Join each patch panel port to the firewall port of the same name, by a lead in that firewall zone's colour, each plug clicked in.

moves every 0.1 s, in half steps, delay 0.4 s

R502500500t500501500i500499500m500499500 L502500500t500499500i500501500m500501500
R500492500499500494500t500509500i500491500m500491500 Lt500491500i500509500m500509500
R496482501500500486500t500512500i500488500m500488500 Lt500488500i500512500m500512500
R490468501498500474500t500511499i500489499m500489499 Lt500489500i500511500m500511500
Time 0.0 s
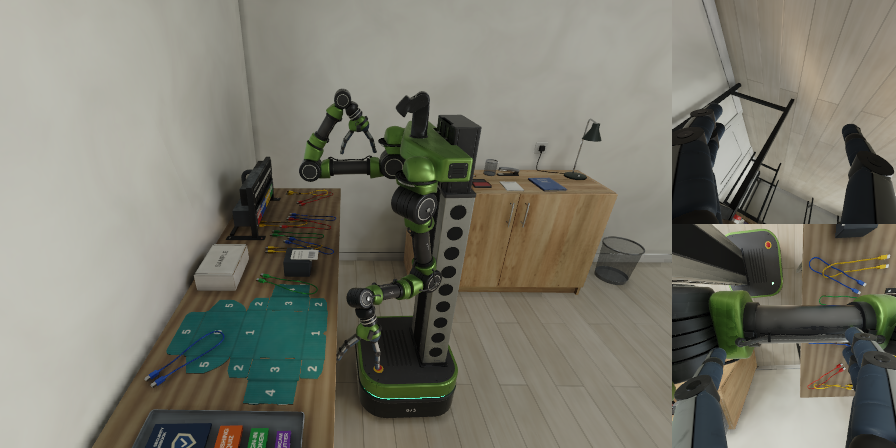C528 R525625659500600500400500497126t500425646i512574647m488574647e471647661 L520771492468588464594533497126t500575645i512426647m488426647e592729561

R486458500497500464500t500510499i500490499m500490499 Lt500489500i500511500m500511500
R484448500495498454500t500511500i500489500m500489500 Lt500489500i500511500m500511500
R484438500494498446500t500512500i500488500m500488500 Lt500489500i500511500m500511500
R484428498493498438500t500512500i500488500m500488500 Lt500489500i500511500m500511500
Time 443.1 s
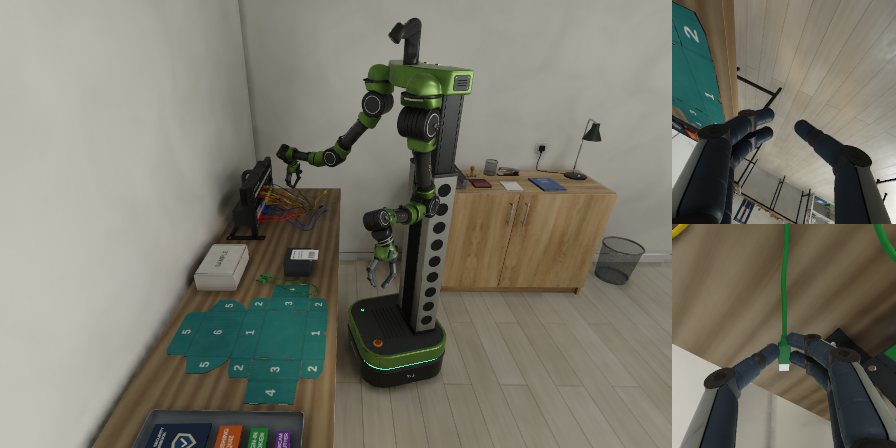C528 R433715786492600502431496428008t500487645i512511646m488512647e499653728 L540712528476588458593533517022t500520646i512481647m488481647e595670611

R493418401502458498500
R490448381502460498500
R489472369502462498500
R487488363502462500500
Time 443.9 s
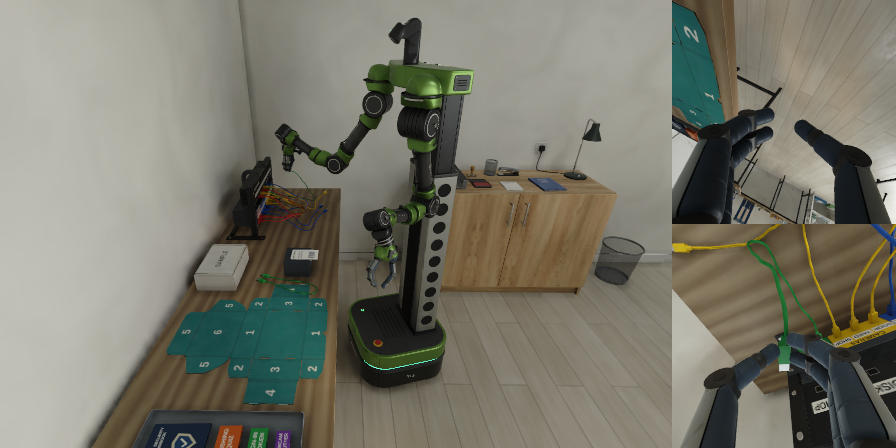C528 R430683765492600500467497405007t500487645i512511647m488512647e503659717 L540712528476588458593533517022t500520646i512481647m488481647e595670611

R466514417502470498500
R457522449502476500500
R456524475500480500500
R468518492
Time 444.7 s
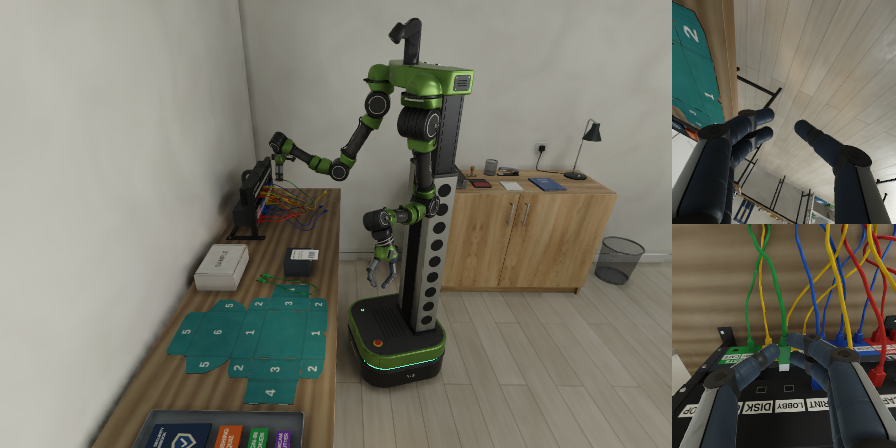C528 R422686732493600500502500400007t500487645i512511647m488512647e505662704 L540712528476588459593533517022t500520646i512481647m488481647e595670611

hold
hold
R490500501496498500500
R480500503492496497500
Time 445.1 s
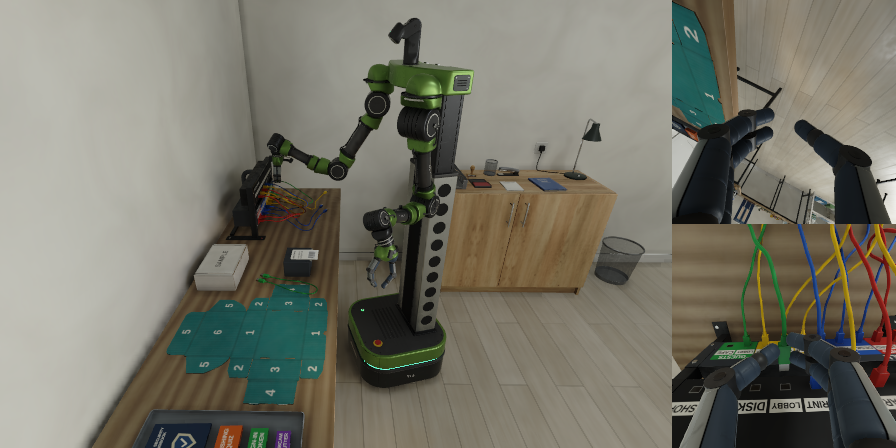C528 R419687732493600499504500400007t500487645i512511647m488512647e504662704 L540712528476588459593533517022t500520646i512481647m488481647e595670611

R472498504488494497500
R470498504486494495500
R474498502488494497500
R478496500
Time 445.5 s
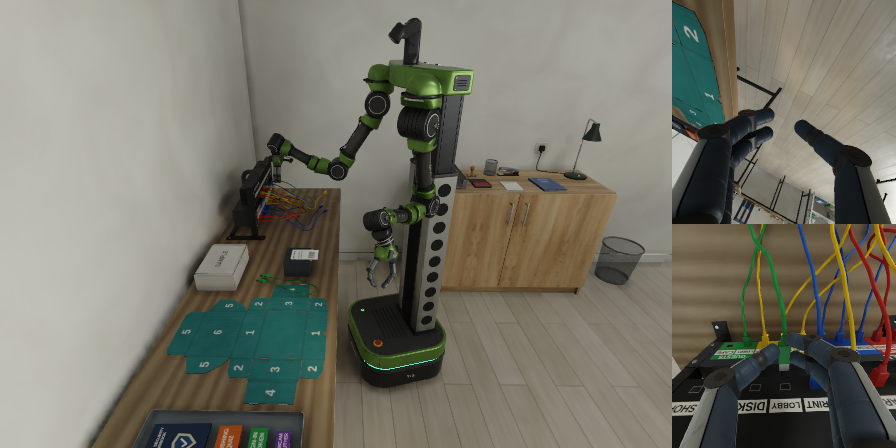C528 R419687732493600499504499400007t500487645i512511647m488512647e503662704 L540712528476588459593533517022t500520646i512481647m488481647e595670611

R484498501
R486496499
R488498499
R490498499
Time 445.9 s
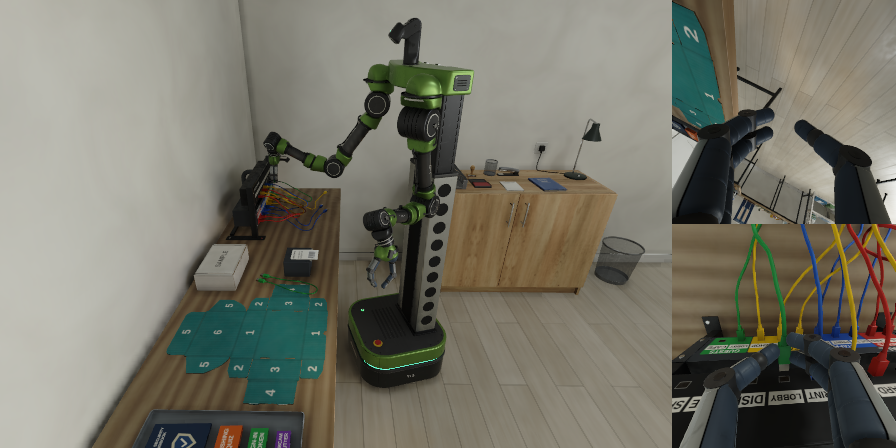C528 R414687733496600492508492401007t500487645i512511647m488512647e498658706 L540712528476588459593533517022t500520646i512481647m488481647e595670611

R490498499
R490498499
R490496499
R490498499
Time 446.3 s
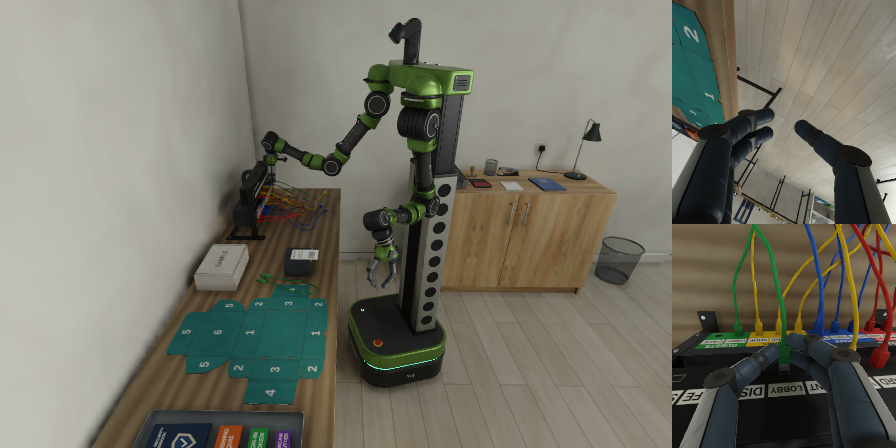C528 R411687733496599491508491401007t500487645i512511647m488512647e496657707 L540712528476588459593533517022t500520646i512481647m488481647e595670611

R490498499
R492498499
hold
R494498500
